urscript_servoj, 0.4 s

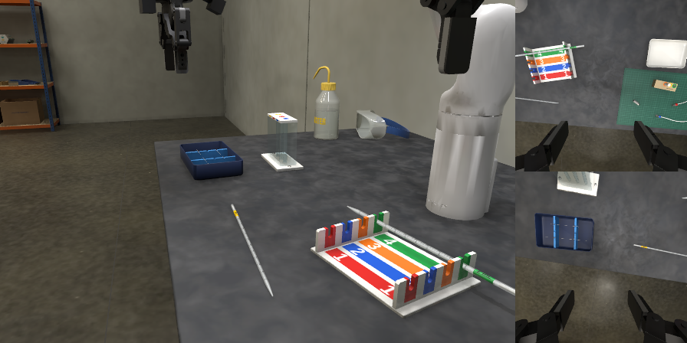R joints -16 30 29 80 -15 73 -130, 480 -604 245, 0 0 -100, -7 100 0, 73. L joints 33 26 -24 81 11 74 122, 375 -26 272, 0 0 -100, 0 100 0, 85. Camera 611 154 283, -34 -89 -31, -93 36 0
servoj([-0.2728, 0.5308, 0.5084, 1.4038, -0.2608, 1.2746, -2.2762]) # right
rq_move(39) # right
servoj([0.5821, 0.4623, -0.4110, 1.4176, 0.1861, 1.2998, 2.1378]) # left
rq_move(0) # left

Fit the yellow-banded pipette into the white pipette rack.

servoj([-0.1760, 0.4466, 0.4388, 1.6076, -0.2054, 1.1354, -2.1229]) # right
rq_move(141) # right
